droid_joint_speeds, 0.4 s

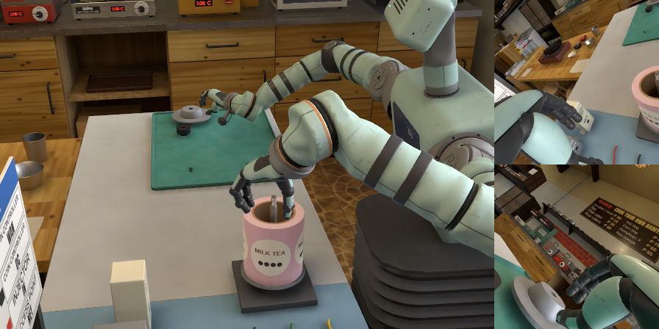R joints 41 88 -58 85 12 -68 139, 557 -663 68, 45 -54 -71, 46 -55 70, 19, tips 13 24 105, 18 55 105, 4 56 105. L joints 40 102 -1 107 146 -89 30, 439 332 303, -9 -15 -98, -86 50 1, 50, tips 13 -8 105, 18 -71 105, 4 -70 105. Torso joints 192. Base. Camera 501 1094 776, -4 -89 -46, -100 5 -1

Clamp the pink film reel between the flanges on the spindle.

[0.00, -0.01, 0.00, -0.01, -0.01, -0.01, 0.01, 0.76, 0.000, 0.000, 0.000, 0.000, 0.000, 0.000, 0.000, 0.000, 0.000, 0.01, 0.00, -0.01, 0.00, 0.00, 0.00, 0.00, 0.38, 0.000, 0.000, 0.000, 0.000, 0.000, 0.000, 0.000, 0.000, 0.000, 0.000, 0.000, 0.000, 0.000]
